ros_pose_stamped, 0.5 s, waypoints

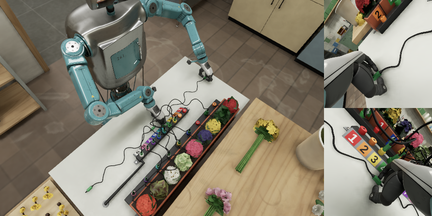R 452 -81 847, 0 -5 -100, 100 -1 0, 11, tips 17 28 107, 18 65 108, 6 43 74. L 470 371 847, 0 6 -100, -100 1 0, 11, tips 17 -28 106, 17 -66 107, 7 -43 74. Base. Camera 790 -507 1945, -30 40 -87, 74 67 5
right_pose: {position: {x: 0.4524, y: -0.0812, z: 0.8473}, orientation: {x: 0.711, y: 0.703, z: -0.019, w: 0.019}}
right_gripper: {position: 0.0113}
right_thumb: {thumb_x: 0.0172, thumb_y: 0.0281, thumb_z: 0.1067}
right_index: {index_x: 0.0175, index_y: 0.0655, index_z: 0.1077}
right_middle: {middle_x: 0.0059, middle_y: 0.0434, middle_z: 0.0743}
left_pose: {position: {x: 0.4698, y: 0.3714, z: 0.8467}, orientation: {x: -0.704, y: 0.710, z: 0.021, w: 0.019}}
left_gripper: {position: 0.0114}
left_thumb: {thumb_x: 0.0173, thumb_y: -0.0283, thumb_z: 0.1063}
left_index: {index_x: 0.0174, index_y: -0.0660, index_z: 0.1075}
left_middle: {middle_x: 0.0067, middle_y: -0.0434, middle_z: 0.0739}
base: {forward: 0.0000, left: 0.0000, turn_left: 0.000}

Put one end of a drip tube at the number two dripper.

right_pose: {position: {x: 0.4524, y: -0.0813, z: 0.8474}, orientation: {x: 0.711, y: 0.702, z: -0.019, w: 0.019}}
right_gripper: {position: 0.0024}
right_thumb: {thumb_x: 0.0172, thumb_y: 0.0331, thumb_z: 0.1067}
right_index: {index_x: 0.0183, index_y: 0.0570, index_z: 0.1080}
right_middle: {middle_x: 0.0058, middle_y: 0.0435, middle_z: 0.0747}
left_pose: {position: {x: 0.4695, y: 0.3713, z: 0.8465}, orientation: {x: -0.704, y: 0.710, z: 0.021, w: 0.019}}
left_gripper: {position: 0.0024}
left_thumb: {thumb_x: 0.0173, thumb_y: -0.0333, thumb_z: 0.1063}
left_index: {index_x: 0.0178, index_y: -0.0572, index_z: 0.1076}
left_middle: {middle_x: 0.0067, middle_y: -0.0434, middle_z: 0.0740}
base: {forward: -0.0001, left: -0.0005, turn_left: 0.000}
